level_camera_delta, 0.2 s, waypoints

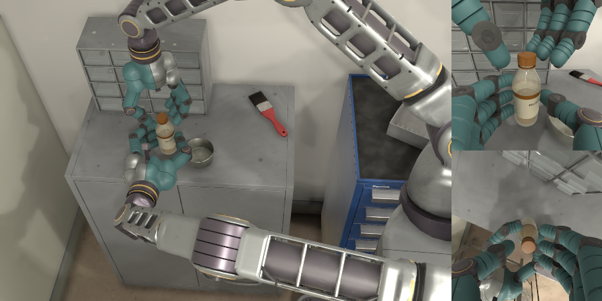R -248 1118 1018, 0 100 0, 93 0 37, 50, tips 0 -40 232, 37 38 234, 0 38 234, -37 38 234. L -245 1217 1008, 15 19 97, 99 -1 -15, 51, tips 0 40 232, 37 -37 234, 0 -39 234, -37 -39 234. Camera 1317, -4 79 61, 100 5 0

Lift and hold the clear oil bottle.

R500501500500500500499t500500500i500500500m500500500r500500500 L500499500500500500485t500485496i500507498m500508498r500508498
